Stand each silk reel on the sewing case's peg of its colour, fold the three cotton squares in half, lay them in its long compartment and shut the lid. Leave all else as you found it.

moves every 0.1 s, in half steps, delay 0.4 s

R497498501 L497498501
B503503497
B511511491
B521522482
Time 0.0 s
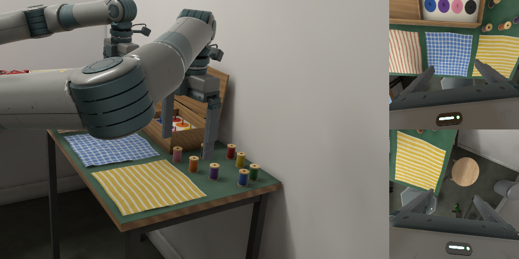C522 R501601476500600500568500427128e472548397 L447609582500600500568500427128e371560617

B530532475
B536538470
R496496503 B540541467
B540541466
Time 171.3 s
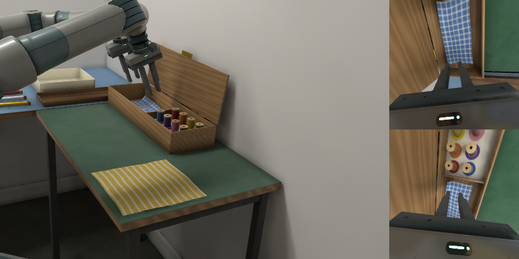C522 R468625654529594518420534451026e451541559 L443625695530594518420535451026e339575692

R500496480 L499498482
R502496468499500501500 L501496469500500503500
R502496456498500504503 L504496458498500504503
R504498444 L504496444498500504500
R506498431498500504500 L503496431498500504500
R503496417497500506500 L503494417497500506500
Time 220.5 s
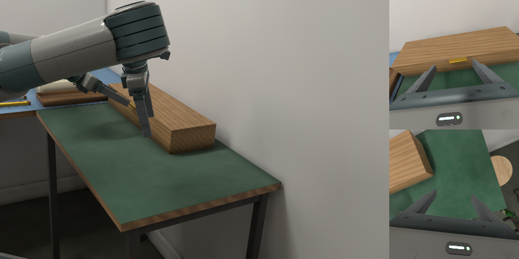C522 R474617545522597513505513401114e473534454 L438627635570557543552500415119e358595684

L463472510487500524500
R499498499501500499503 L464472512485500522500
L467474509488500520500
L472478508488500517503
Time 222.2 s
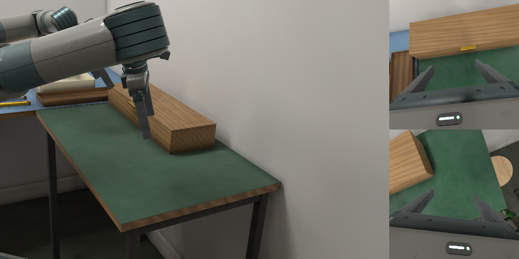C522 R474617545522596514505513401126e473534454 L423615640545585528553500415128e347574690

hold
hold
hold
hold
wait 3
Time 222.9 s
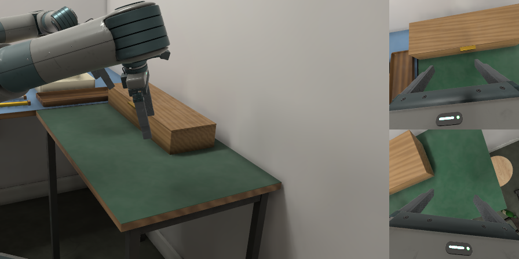C522 R474617545522596514505513401126e473534454 L423615640545585528553500415128e347574690

hold
hold
hold
hold
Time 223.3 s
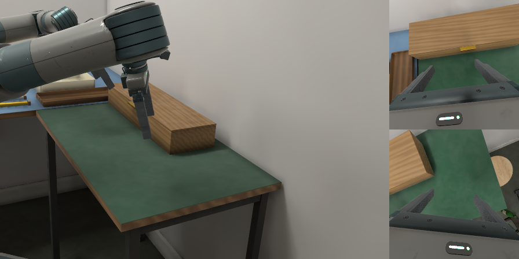C522 R474617545522596514505513401126e473534454 L423615640545585528553500415128e347574690

hold
hold
hold
hold
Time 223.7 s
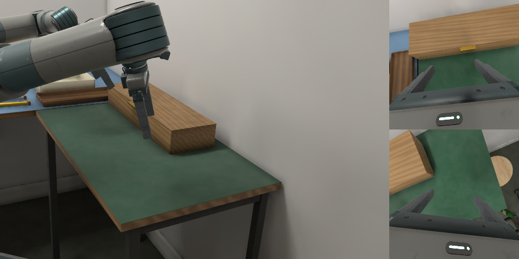C522 R474617545522596514505513401126e473534454 L423615640545585528553500415128e347574690

done
